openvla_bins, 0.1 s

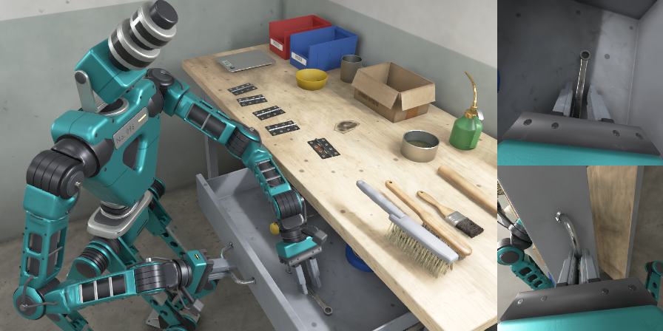R -50 251 1045, 77 4 63, -37 84 40, 11. L 148 293 1038, 28 95 11, -87 30 -39, 30. Camera 1614, -2 -81 -59

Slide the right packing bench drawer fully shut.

128 128 128 128 128 128 1 128 119 120 128 128 128 81
